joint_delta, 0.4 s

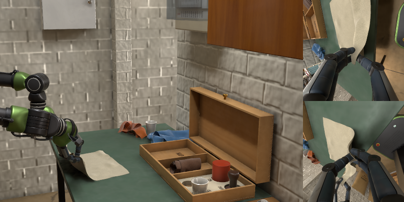R joints -3 -38 110 75 -30 104, 324 -106 94, 32 36 -88, -79 -40 -45, 0, tips 0 -7 145, 12 1 147, -12 1 147. L joints -26 -32 117 3 -87 11, 314 116 94, 59 -18 -78, -77 17 -62, 0, tips 0 5 145, 12 -4 147, -12 -4 147. Torso joints 773. Base. Camera 109 -1396 586, 35 91 -23, 93 -36 0

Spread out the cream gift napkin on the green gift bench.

R497578519265428776500t500524486i500480488m500480489 L550587485527377546500t500476485i500520489m500522488 B500500500
